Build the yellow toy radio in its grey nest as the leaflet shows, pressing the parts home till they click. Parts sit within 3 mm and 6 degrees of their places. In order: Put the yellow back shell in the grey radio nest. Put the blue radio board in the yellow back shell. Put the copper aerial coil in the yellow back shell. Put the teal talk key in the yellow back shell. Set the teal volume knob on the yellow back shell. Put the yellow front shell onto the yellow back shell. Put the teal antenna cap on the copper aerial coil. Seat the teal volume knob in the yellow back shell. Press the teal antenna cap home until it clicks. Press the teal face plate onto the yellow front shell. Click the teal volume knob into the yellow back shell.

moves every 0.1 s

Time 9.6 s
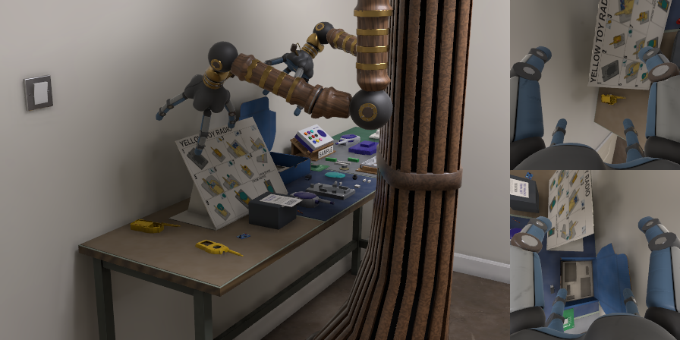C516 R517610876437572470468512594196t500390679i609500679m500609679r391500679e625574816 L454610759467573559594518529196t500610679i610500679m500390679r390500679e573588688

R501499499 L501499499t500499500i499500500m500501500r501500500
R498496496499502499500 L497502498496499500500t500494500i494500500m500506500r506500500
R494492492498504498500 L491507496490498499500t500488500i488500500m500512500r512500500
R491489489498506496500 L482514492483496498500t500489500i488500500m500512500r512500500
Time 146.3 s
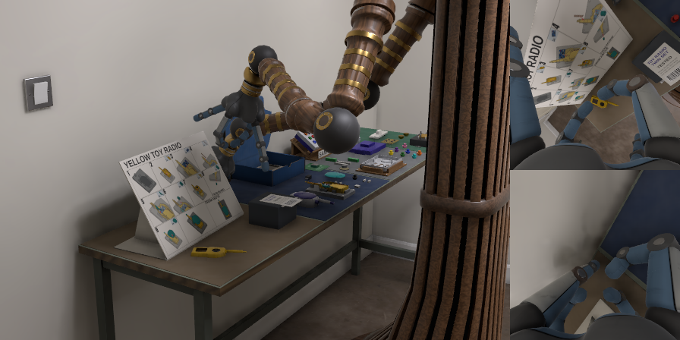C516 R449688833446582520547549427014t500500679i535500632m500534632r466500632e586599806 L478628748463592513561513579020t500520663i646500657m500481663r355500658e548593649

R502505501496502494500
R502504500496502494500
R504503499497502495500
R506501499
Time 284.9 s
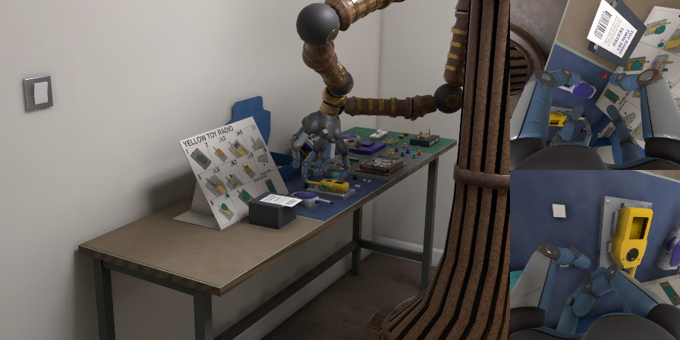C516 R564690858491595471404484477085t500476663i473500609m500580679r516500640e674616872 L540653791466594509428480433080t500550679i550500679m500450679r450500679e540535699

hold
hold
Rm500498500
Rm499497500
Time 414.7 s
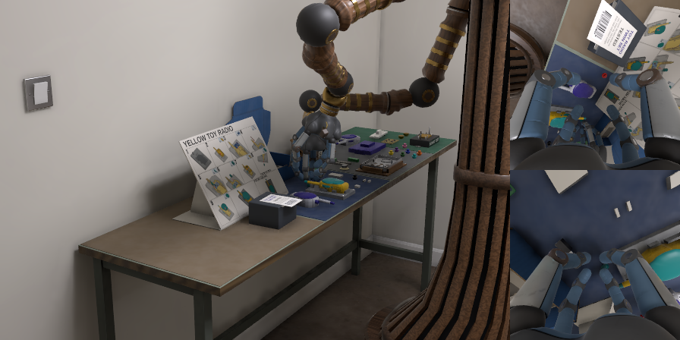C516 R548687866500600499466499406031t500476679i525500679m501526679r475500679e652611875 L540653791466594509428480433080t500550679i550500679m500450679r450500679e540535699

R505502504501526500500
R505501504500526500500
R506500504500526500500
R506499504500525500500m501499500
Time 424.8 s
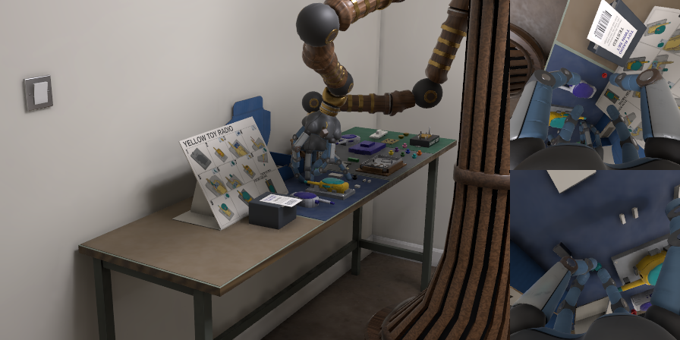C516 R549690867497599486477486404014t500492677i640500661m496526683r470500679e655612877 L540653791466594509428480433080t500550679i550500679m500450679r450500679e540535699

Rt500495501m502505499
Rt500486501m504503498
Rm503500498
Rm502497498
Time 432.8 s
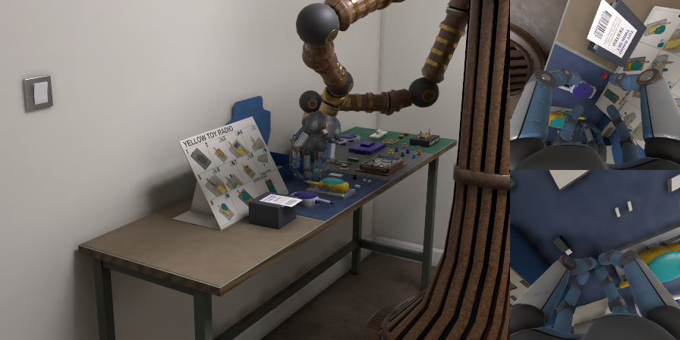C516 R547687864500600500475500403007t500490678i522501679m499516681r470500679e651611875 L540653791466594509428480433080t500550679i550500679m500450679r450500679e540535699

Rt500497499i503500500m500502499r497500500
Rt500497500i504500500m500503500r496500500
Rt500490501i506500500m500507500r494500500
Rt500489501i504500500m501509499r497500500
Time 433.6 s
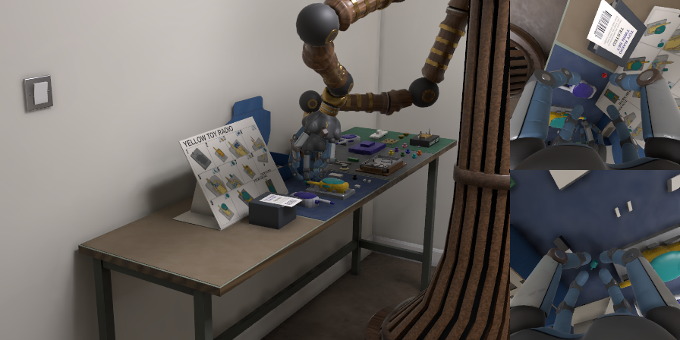C516 R547687864500600500475500403030t500476678i526500679m500525679r468500679e651611875 L540653791466594509428480433080t500550679i550500679m500450679r450500679e540535699

R499500500500494500500i497500500r506500500
R497500499500488500500t500501501
R497500499500483500500m500499500r506500500
R497501500500482500500r503500499
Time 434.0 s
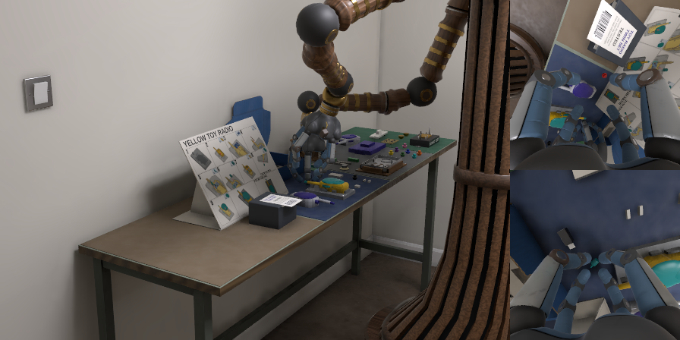C516 R546688864500600500495500400027t500477679i523500679m500523679r473500679e650610876 L540653791466594509428480433080t500550679i550500679m500450679r450500679e540535699

R498502500500488500500r504500500
R499503499500494501500
R500504499
R501504500
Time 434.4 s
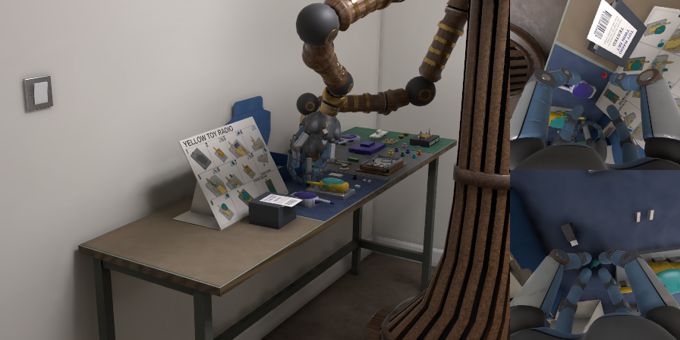C516 R545690864500600500504500400027t500477679i523500679m500523679r476500679e649610876 L540653791466594509428480433080t500550679i550500679m500450679r450500679e540535699

hold
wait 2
Rt500506499i495500500m500495500r506500499
hold
Rt500506500i495500500m500495500r506500500
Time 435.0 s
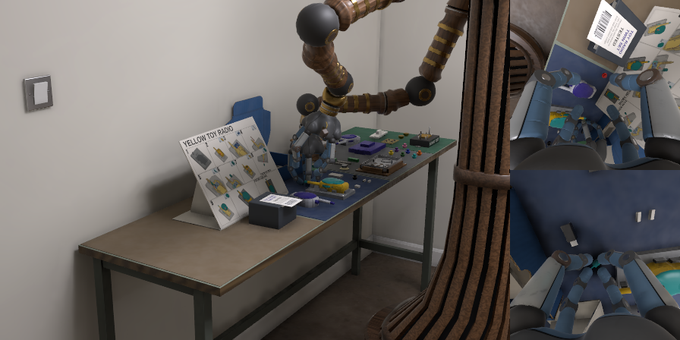C516 R545690864500600500503500400019t500481679i520500679m500520679r480500679e649610876 L540653791466594509428480433080t500550679i550500679m500450679r450500679e540535699

Rt500504500m500495500r502500500
Rt500503500i500500499m500495500r499500500
R502500500t500501498i495500497m500497498r505500497
Rt500503497i490500495m500494495r510500495
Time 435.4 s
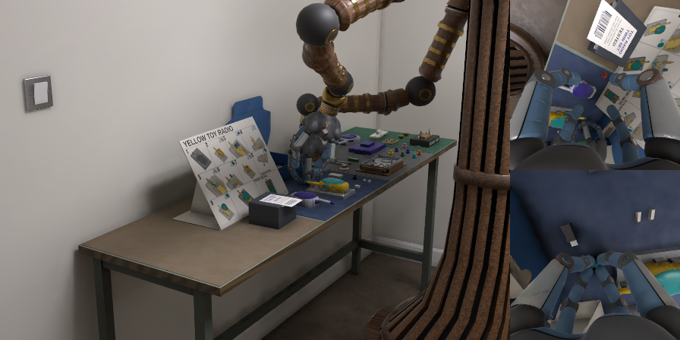C516 R545690864500600500503500400010t500485678i519500679m500515679r481500679e649610876 L540653791466594509428480433080t500550679i550500679m500450679r450500679e540535699

Rt500506496i487500494m500491494r514500493
hold
Rt500502499i491500496m500498499r508500496
Rt500499501i494500498m500501501r501500500
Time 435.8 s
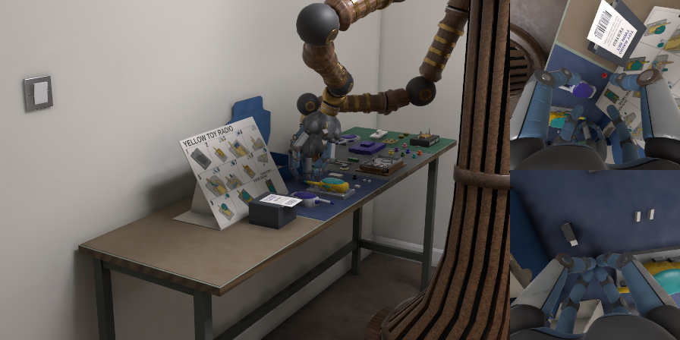C516 R545689864499600500503500400001t500489675i516500678m500510674r486500677e649610876 L540653791466594509428480433080t500550679i550500679m500450679r450500679e540535699

Ri494500497
hold
hold
R502502501500503499500
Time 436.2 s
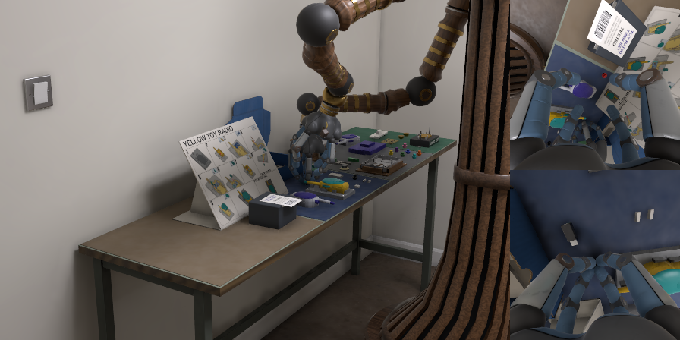C516 R545689864499600500503500400003t500488676i516500678m500511675r486500677e649610876 L540653791466594509428480433080t500550679i550500679m500450679r450500679e540535699

R503501502500506499500
R504501502500510500500
R505501503500514500500t500501500i493500497
R507501504500517500500i494500497r505498498
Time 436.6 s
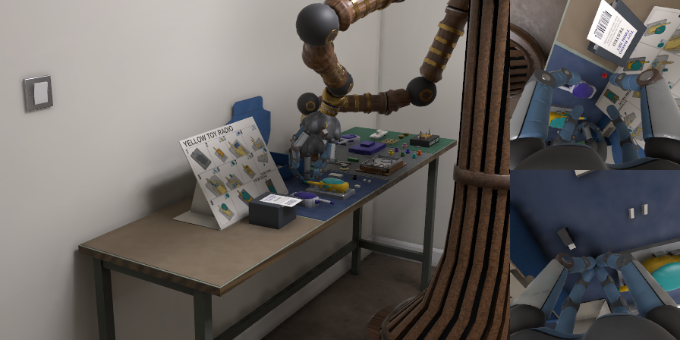C516 R546689864500600500489500401003t500488676i515500678m500511676r485501677e650610876 L540653791466594509428480433080t500550679i550500679m500450679r450500679e540535699

R507501504500520500500r505500498
R508502504500523499500m500499499
R508502505500525499500r506500497
R509501505500527500500m500498499
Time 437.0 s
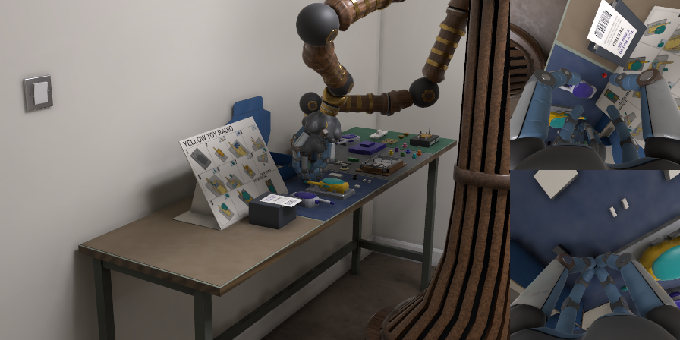C516 R548689866500600500457500410004t500489677i515499677m500512676r486501677e652611875 L540653791466594509428480433080t500550679i550500679m500450679r450500679e540535699

R509501506500528500500t500501499i494501497m500496498
R509500506500530500500t500501500i495501498m500497499
R509500507500532499500
R509500507500532500500
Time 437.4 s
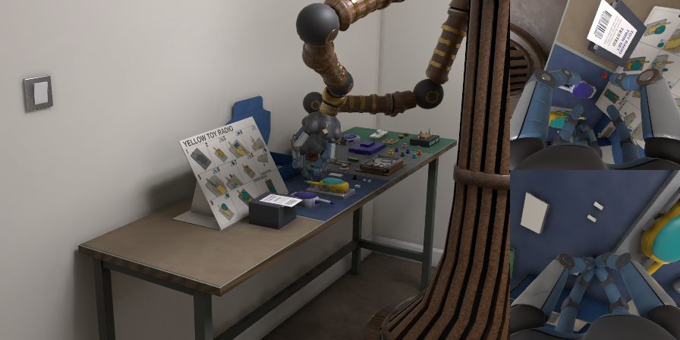C516 R551689868500600500422500438004t500489677i514499678m500513676r486500677e656612874 L540653791466594509428480433080t500550679i550500679m500450679r450500679e540535699

R509501508500532500500
R509501508500532500500m500496498
R509501508500532500500r504500498
R509501508500532500500i495500497
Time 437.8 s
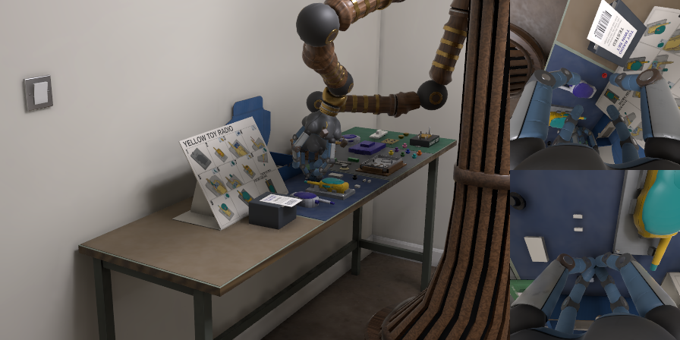C516 R554689872499600500402499482004t500489677i514500678m500513677r487500677e659614874 L540653791466594509428480433080t500550679i550500679m500450679r450500679e540535699

R509501508500532500500r504501498
R509501509500532499500
R509501509500531499500t500501499
R509501509500531500500
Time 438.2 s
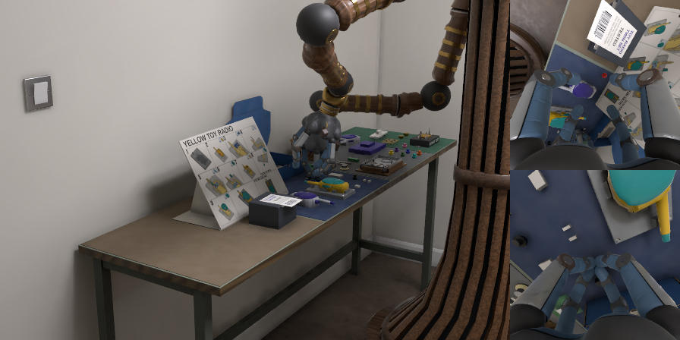C516 R558689875500600500405500530004t500489677i514499677m500513677r487500677e662614873 L540653791466594509428480433080t500550679i550500679m500450679r450500679e540535699

R509500509500532500500
R509501509500531500500i494501497m499495497
R509501508500529500500t500502499i493501497m499494497r505501498
R509500508500527500500i492501496m499493496r506501497
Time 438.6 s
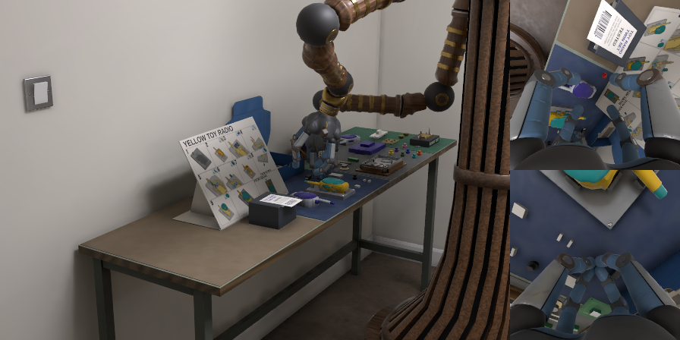C516 R561689878500600500429500570004t500489677i514499677m501512676r487500677e665615873 L540653791466594509428480433080t500550679i550500679m500450679r450500679e540535699

R508501508500524500500t500503498i491501495m499492495r507501496
R506501507500520500500m499491495
R505500505500515499500r507502496
R504500503500508499500
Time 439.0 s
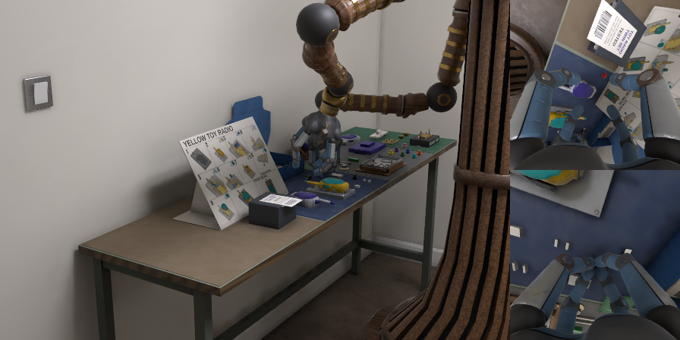C516 R563689881500600500454500589004t500489676i514499677m500512676r487500677e667615873 L540653791466594509428480433080t500550679i550500679m500450679r450500679e540535699

R502500501500503500500
Ri493501496m499493496r506502497
Ri492501495m499491495r507502496
Ri494501497m500493496r505502497
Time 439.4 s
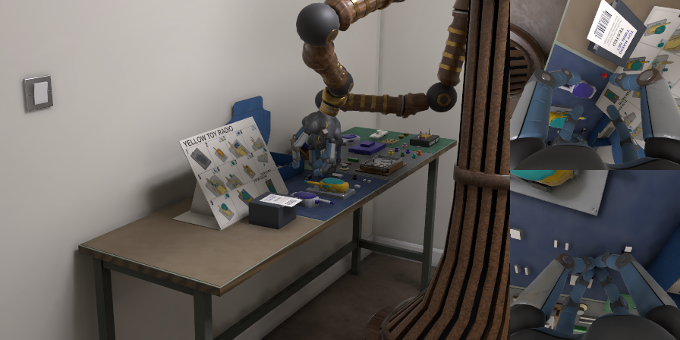C516 R563689881500600500456500590003t500489676i514499677m500512676r487500677e667615873 L540653791466594509428480433080t500550679i550500679m500450679r450500679e540535699

Rt500501500i498500499m500498499r502501499
Rt500499500i501500500m500501500r499500500
Rt500498500i501500500m500502500r498500500
R501499501t500498500i502500500m500502500r498500500
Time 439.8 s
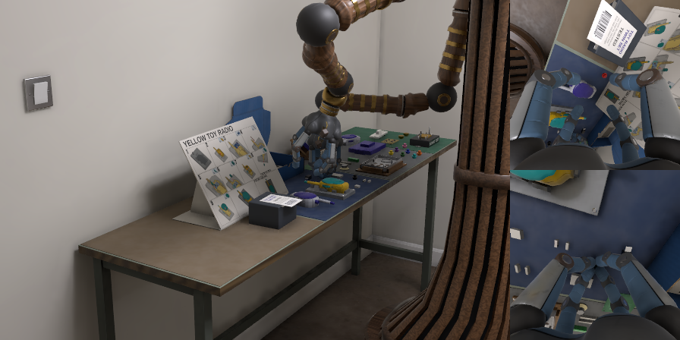C516 R563689881500600500456500590006t500488676i515499677m500513676r486500677e667615873 L540653791466594509428480433080t500550679i550500679m500450679r450500679e540535699

Rt500497500i502500500m500503500r497500500
R501497500t500493500i506500500m500507501r494500500
R501495500t500490502i508501501m500509502r491500502
R501494500t500491502i508501501m500509502r492500502
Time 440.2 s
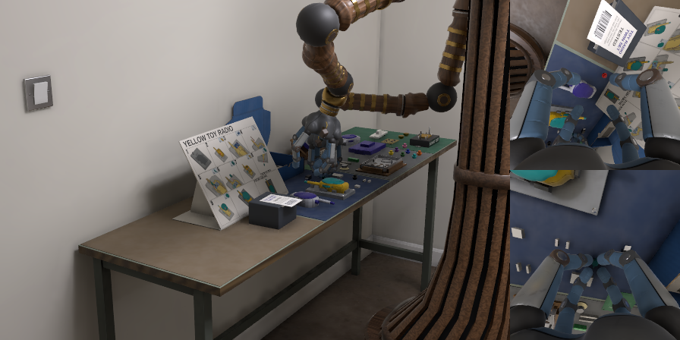C516 R563688881500600500456500590022t500479678i522499678m500521677r479500678e667615873 L540653791466594509428480433080t500550679i550500679m500450679r450500679e540535699

R501495500
R501495500t500497501r497500501
Rm500502501
hold
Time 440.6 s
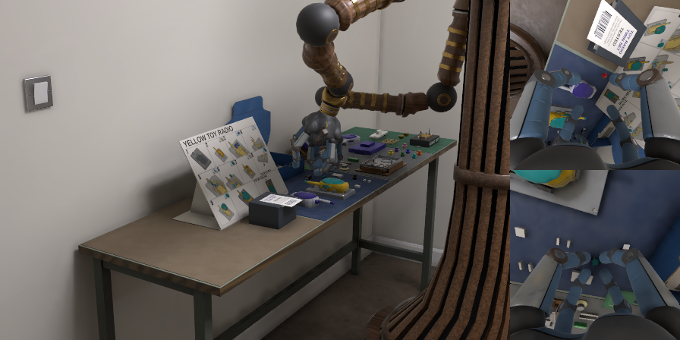C516 R563687881500600500456500590031t500475679i525500678m500525679r475500679e667615873 L540653791466594509428480433080t500550679i550500679m500450679r450500679e540535699

hold
R501501502504497502500
R501503504507495504500
R501504504506495504500
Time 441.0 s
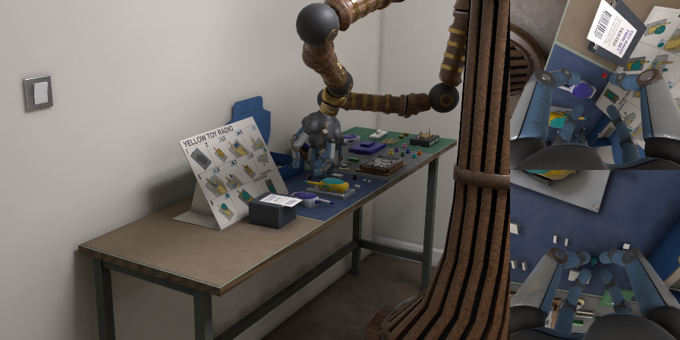C516 R563688883497600506452493587031t500475679i525500678m500526679r475500679e669616873 L540653791466594509428480433080t500550679i550500679m500450679r450500679e540535699

R500504503504496503500
R500504502
R500503502
R500501502
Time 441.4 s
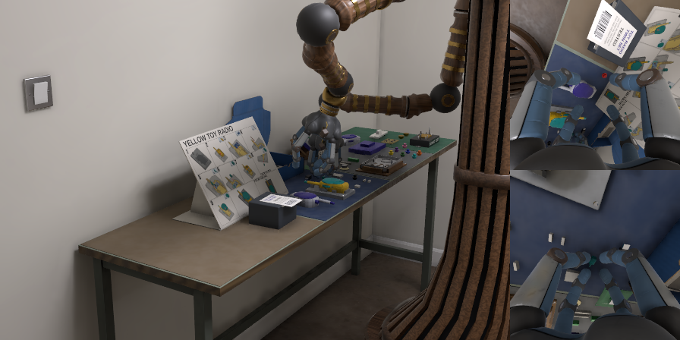C516 R562689884495600509450490586031t500475679i525500678m500526679r475500679e670616872 L540653791466594509428480433080t500550679i550500679m500450679r450500679e540535699

R500499502
R500498502
R500498502
R500498501
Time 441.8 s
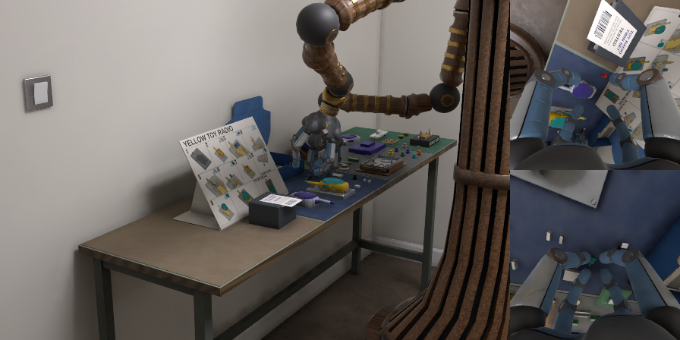C516 R562689884495600509450490586031t500475679i525500678m500526679r475500679e670616873 L540653791466594509428480433080t500550679i550500679m500450679r450500679e540535699

R500498501
R500498502
R499498502
R499497501
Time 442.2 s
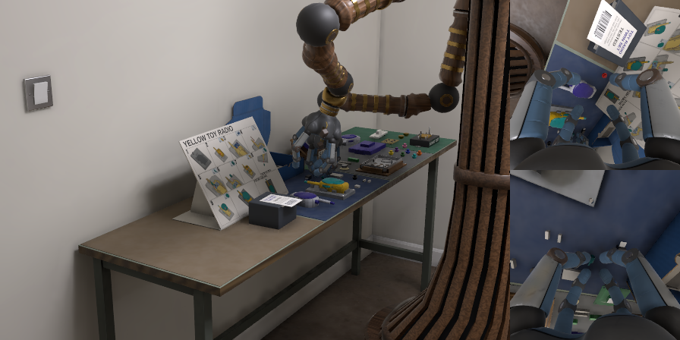C516 R561688885495600509450490586031t500475679i525500678m500526679r475500679e669616873 L540653791466594509428480433080t500550679i550500679m500450679r450500679e540535699

R500496501
R500495501
R501494501
R501496501
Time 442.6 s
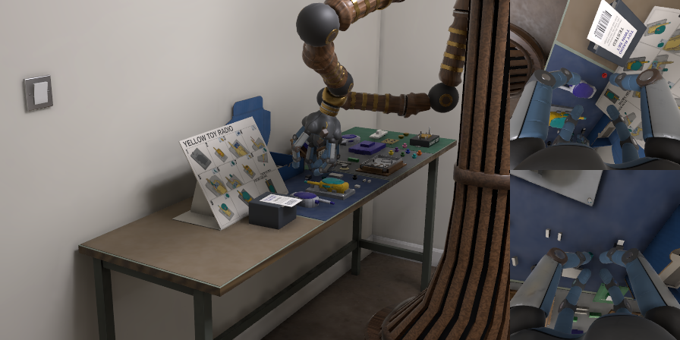C516 R561686885495600509450490586031t500475679i525500678m500526679r475500679e669616873 L540653791466594509428480433080t500550679i550500679m500450679r450500679e540535699

R501498501
hold
hold
R504501497502500501500
R507502495503500502500
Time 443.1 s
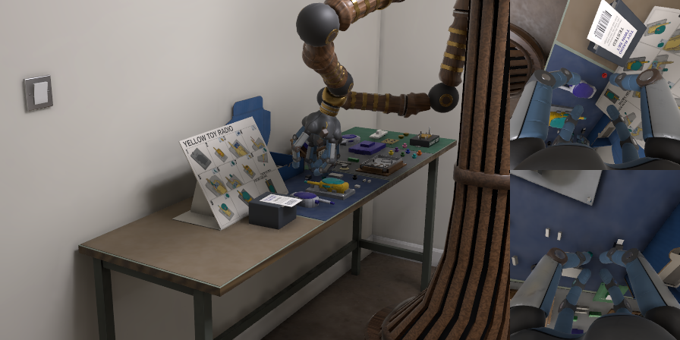C516 R561687885495599510450489586031t500475679i525500678m500526679r475500679e669616873 L540653791466594509428480433080t500550679i550500679m500450679r450500679e540535699

R506504496
R504505498501500501500
R502505499
R501505500
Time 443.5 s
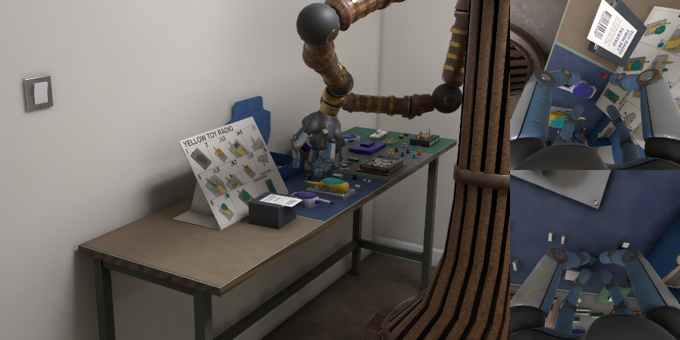C516 R563689884493599512450486586031t500475679i525500678m500526679r475500679e672616872 L540653791466594509428480433080t500550679i550500679m500450679r450500679e540535699

R499503501
R499500502
R499499503
hold
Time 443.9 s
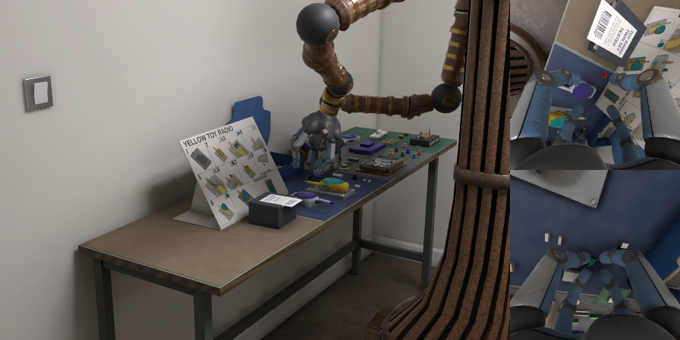C516 R562690884493599512450486585031t500475679i525500678m500526679r475500679e671616872 L540653791466594509428480433080t500550679i550500679m500450679r450500679e540535699

R500498502
R500498502
R499497502
hold
